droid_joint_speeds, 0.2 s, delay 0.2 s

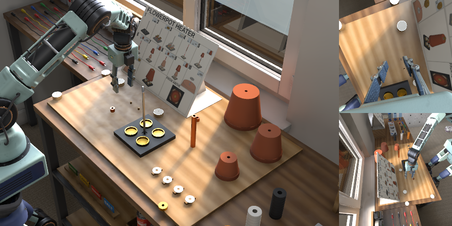R joints 11 56 38 84 -34 48 -48, 600 161 109, 4 13 -99, 99 -13 2, 53. Torso joints 357. Base. Camera -378 -1082 1217, 55 56 -62, 71 -70 0

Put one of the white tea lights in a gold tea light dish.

[-0.35, 0.25, -0.13, -0.54, 0.19, -0.03, 0.59, 0.61, 0.000, 0.000, 0.000, 0.00]
